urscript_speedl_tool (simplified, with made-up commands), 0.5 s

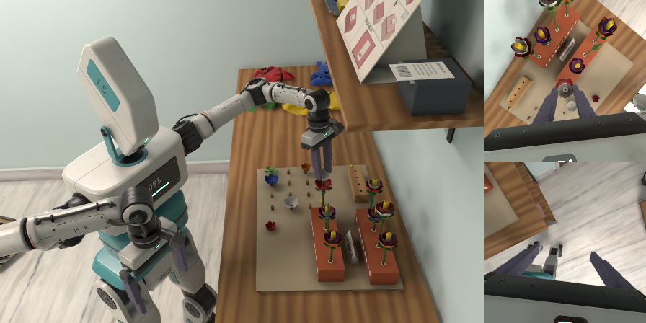R -250 824 608, 0 100 0, -59 0 -81, 128. L 199 907 1087, 9 99 -10, -73 0 -68, 39. Base. Camera 1164, -5 61 79, 100 8 0

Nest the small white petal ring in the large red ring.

right: speedl(in_tool([0.000, 0.000, 0.000, 0.00, 0.00, 0.00]), a=5)
right: rq_move(0)
left: speedl(in_tool([-0.004, -0.002, 0.018, 0.00, 0.00, 0.00]), a=5)
left: rq_move(184)
set_base([0.000, 0.000, 0.000])
